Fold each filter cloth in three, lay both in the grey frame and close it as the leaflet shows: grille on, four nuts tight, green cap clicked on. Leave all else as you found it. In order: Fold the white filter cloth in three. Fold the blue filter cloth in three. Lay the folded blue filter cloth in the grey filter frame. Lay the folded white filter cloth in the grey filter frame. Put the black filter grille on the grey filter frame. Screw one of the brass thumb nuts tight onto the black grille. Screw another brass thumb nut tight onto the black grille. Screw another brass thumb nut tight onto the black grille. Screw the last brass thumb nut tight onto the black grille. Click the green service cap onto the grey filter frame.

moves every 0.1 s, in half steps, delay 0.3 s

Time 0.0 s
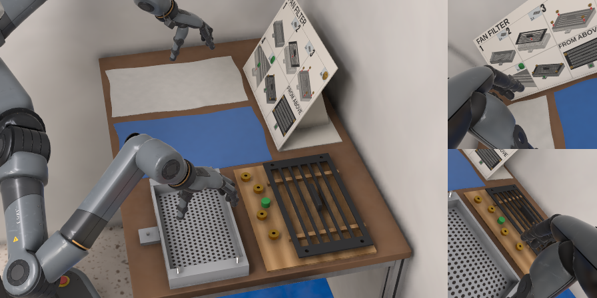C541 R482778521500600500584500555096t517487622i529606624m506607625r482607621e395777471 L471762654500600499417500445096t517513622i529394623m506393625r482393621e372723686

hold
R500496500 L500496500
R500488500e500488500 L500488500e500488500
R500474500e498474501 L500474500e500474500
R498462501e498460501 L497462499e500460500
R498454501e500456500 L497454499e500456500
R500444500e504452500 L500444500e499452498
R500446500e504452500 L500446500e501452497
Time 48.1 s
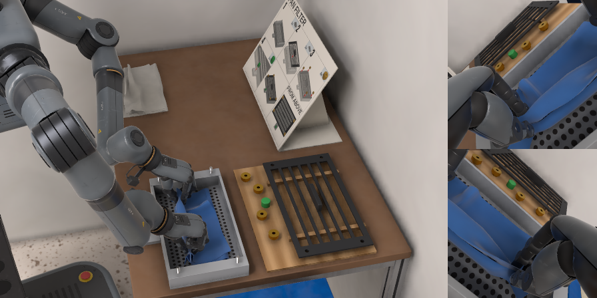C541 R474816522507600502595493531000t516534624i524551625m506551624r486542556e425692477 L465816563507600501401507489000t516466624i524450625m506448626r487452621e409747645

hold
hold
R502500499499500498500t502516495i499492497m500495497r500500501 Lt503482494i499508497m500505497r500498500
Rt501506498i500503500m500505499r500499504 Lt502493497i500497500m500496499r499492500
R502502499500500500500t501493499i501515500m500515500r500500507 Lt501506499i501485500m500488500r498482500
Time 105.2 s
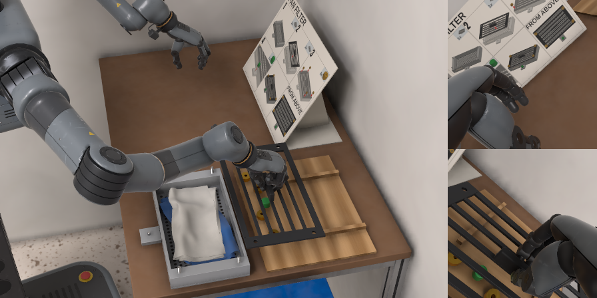C541 R518796555506600501595494529006t517536623i525559624m506557625r486542556e437718483 L468786672499600500401499489046t517484624i526422625m506422625r485422621e367711712

R395506476
R402512478m500482490r500501500
R408518481
R427518484
R448514488
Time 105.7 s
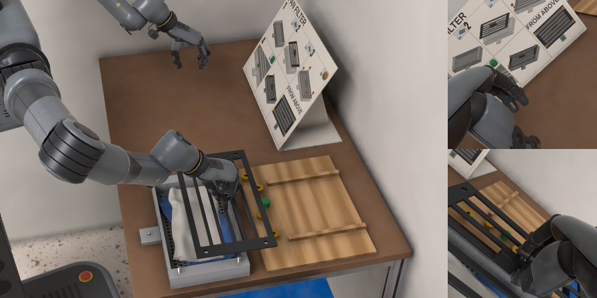C541 R490796548506600502595494529006t517536623i525559624m506557625r486542556e427698477 L468786672499600500401499489046t517484624i526422625m506422625r485422621e367711712

R473506491
R491502496
hold
hold
hold
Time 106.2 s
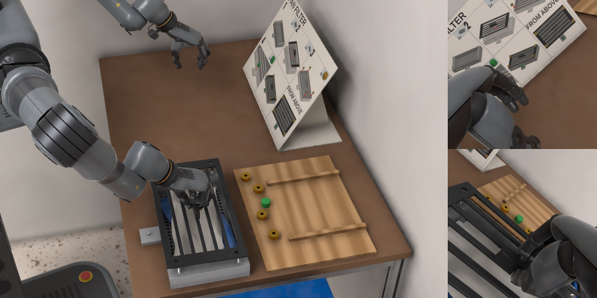C541 R476800544506600502595494530006t517536623i525559624m506557625r486543556e425690478 L468786672499600500401499489046t517484624i526422625m506422625r485422621e367711712

hold
hold
hold
R497498499
hold
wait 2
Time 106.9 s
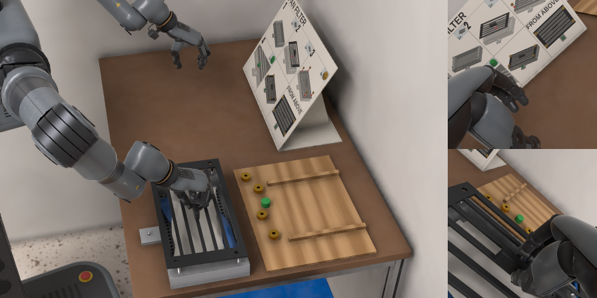C541 R476800545505600502595494530006t517536623i525559624m506557625r486543556e425690478 L468786672499600500401499489046t517484624i526422625m506422625r485422621e367711712

R501500502
R501504502t505531485m500481489
R503508501
R503510501501502497500
R503510501
R503510501501500497500
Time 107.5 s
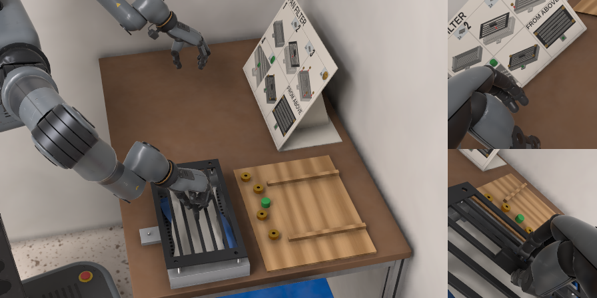C541 R476801545505600502595495530006t517536623i525559624m506557625r486543556e425691478 L468786673499600500401499489046t517484624i526422625m506422625r485422621e367711712

R501508502
R501508502499500498500
R500514500
R500498500
hold
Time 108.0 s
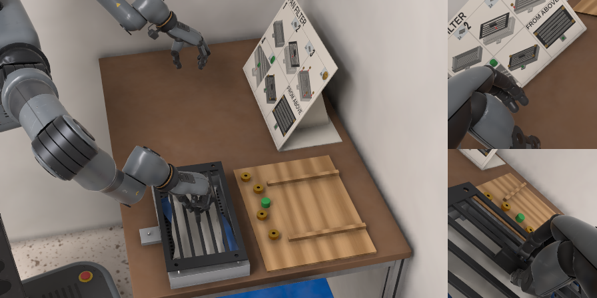C541 R477803545507600502595492529006t517536623i525559624m506557624r486543556e424696476 L468786672499600500401499489046t517484624i526422625m506422625r485422621e367711712

hold
hold
Rt504530486i499485494
hold
R502496499
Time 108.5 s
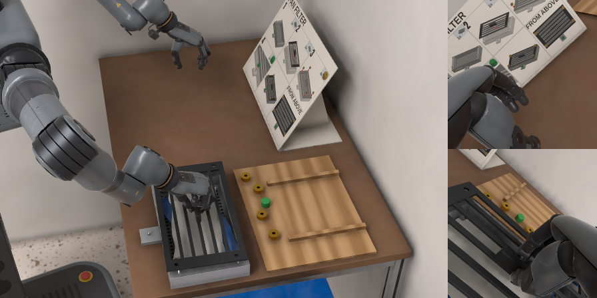C541 R477803545507600502595492529006t517536623i525559624m506557624r486543556e424696476 L469786672499600500401499489046t517484624i526422625m506422625r485422621e368711712

R501490497502498499500
R499486498
hold
R498496501
hold
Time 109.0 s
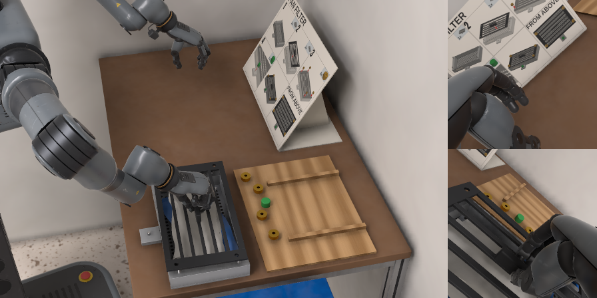C541 R477803545508600502595492530006t517536623i525559624m506557624r486543556e425694477 L468786673499600500401499489046t517484624i526422625m506422625r485422621e367711712

hold
hold
R500498500
R500502500
R500506500500498500500
R500508500498496501500
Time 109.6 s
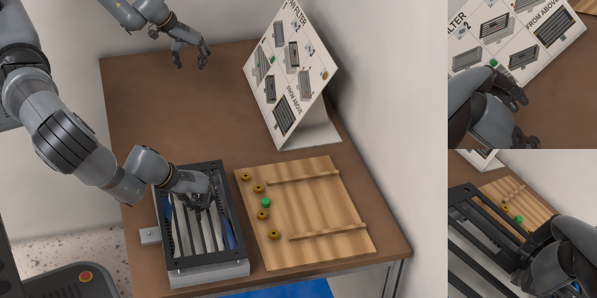C541 R477802545508600503595492530006t517536623i525559624m506557624r486543556e425693477 L468786672499600500401499489046t517484624i526422625m506422625r485422621e367711712

R500510500
R502510499500498500500
R500508500501498502500
R500508500
R501510502
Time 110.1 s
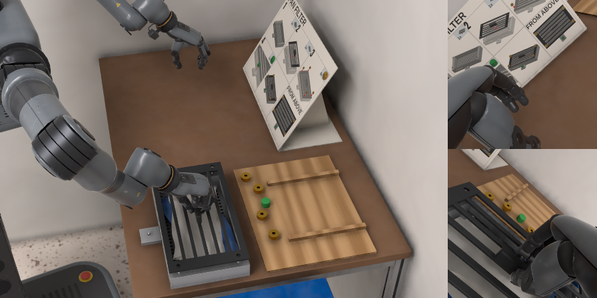C541 R477804544507600502595492532006t517536623i525559624m506557624r486543556e424696476 L468786672499600500401499489046t517484624i526422625m506422625r485422621e367711712

R500510500
R498508501
R498508501
R498510501
R500506500
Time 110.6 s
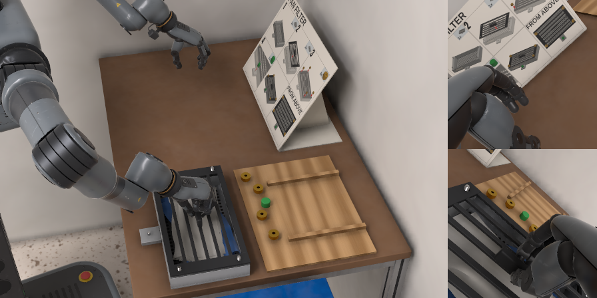C541 R477807544507600502594493532006t517536623i525559624m506557624r486543556e424700475 L468786672499600500401499489046t517484624i526422625m506422625r485422621e367711712

R500498500
hold
hold
hold
hold
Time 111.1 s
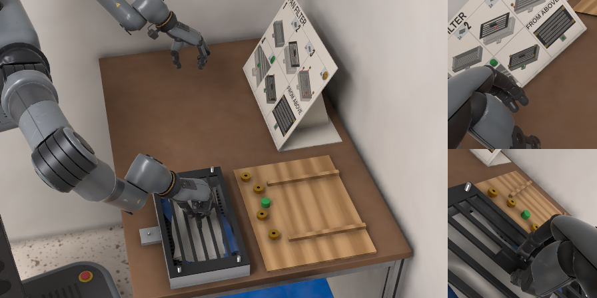C541 R477808545507600502594493532006t517536623i525559624m506557624r486543556e424702475 L468786673499600500401499489046t517484624i526422625m506422625r485422621e367711712

hold
R500498500t502526489i499487495m500484491
Rt501511496i500495498m500493496
R500496500t500499500i500501500m500501500
R500488500t500499500i500501500
R500468500498498504500t500499500i500502500m500502500
R504450507496492509500t500499500i500502500m500502500
R522456531496474509500t500496500i500504500m500505500
R541472555495454508500t500490500i501510500m500510500r500499504
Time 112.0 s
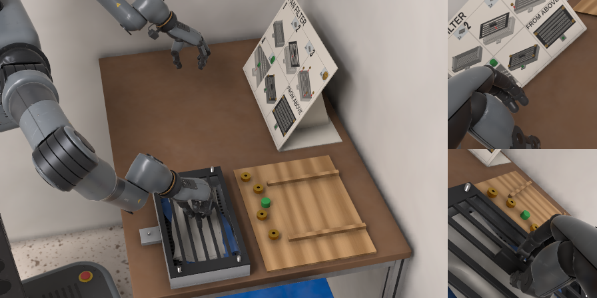C541 R477807545507600502594493533010t517533623i525561624m506558625r486543556e424700475 L468786672499600500401499489046t517484624i526422625m506422625r485422621e367711712

R554490568498444504500t500487500i501512500m500513500r500499505
R556504571500440500500i501508500r500499505
R554512575501440497500r500499505
R554512575501442497500r500499505
R553510573499442498500r500499504
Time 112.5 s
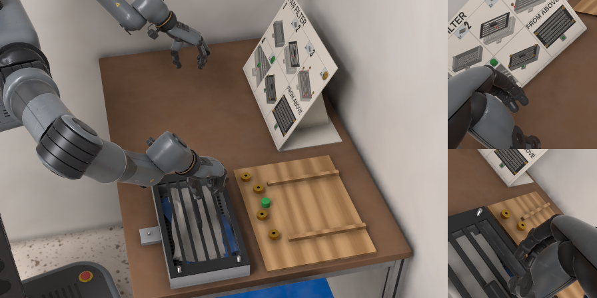C541 R485799555499600499581501559029t517525623i526570624m506569625r487542560e427699477 L468786673499600500401499489046t517484624i526422625m506422625r485422621e367711712

R552512572499442498500
R550526570500444500500
R546540563500448500500
R536542551502456499500e548550569
R525536536502468499500
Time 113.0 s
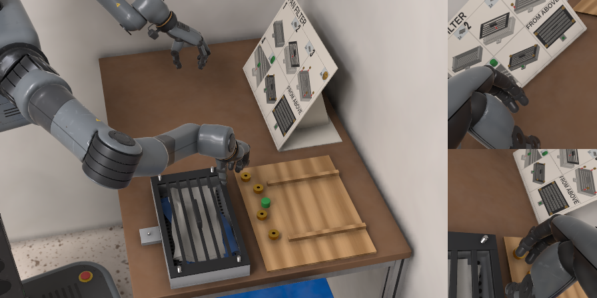C541 R499802575500600499538501592038t517519623i526574624m506574625r487541566e444713488 L468786673499600500401499489046t517484624i526422625m506422625r485422621e367711712

R512520519499484498500
R503504505
hold
R499498498502500499500
hold
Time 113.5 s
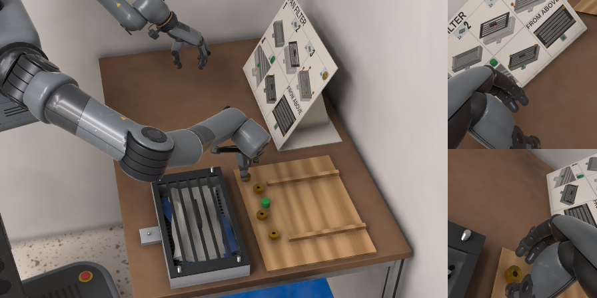C541 R507812587500600500505500600038t517519623i526574624m506574625r487541566e455724504 L468786673499600500401499489046t517484624i526422625m506422625r485422621e367711712

hold
R500502500
R500504500
R500508500
R502512499
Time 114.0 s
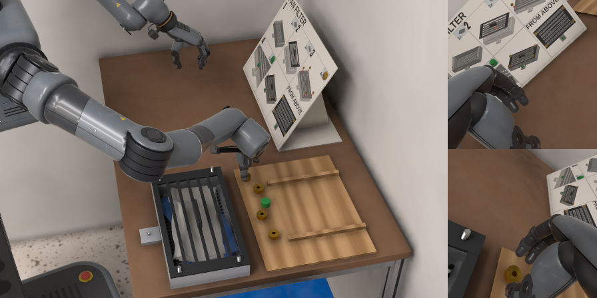C541 R507812587500600500504500600038t517519623i526574624m506574625r487541566e455724504 L468786672499600500401499489046t517484624i526422625m506422625r485422621e368711712

R502512499
R500510500
R500510500
R502512499
R502512499
